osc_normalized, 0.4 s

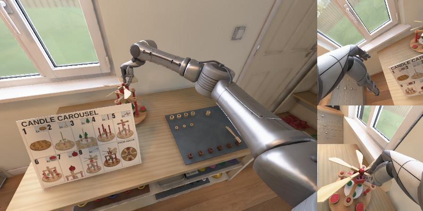R 784 70 1016, -16 19 -97, 67 74 4, 0, tips 17 40 134, 17 59 136, 7 48 68, -11 47 60. L 455 482 1226, 0 -1 -100, -97 -26 0, 104, tips 9 10 133, 25 -112 135, 6 -113 135, -11 -113 131. Base. Camera 139 -11 1386, 74 -12 -66, -16 -99 0

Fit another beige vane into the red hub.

[0.003, 0.007, -0.004, -0.005, 0.009, 0.065, 1.00, 0.000, 0.000, 0.000, 0.000, 0.000, 0.000, 0.000, 0.000, 0.000, 0.000, 0.000, 0.000, 0.000, 0.000, 0.000, 0.000, 0.000, 0.000, -1.00, 0.000, 0.000, 0.000, 0.000, 0.000, 0.000, 0.000, 0.000, 0.000, 0.000, 0.000, 0.000, 0.000, 0.000, 0.000]
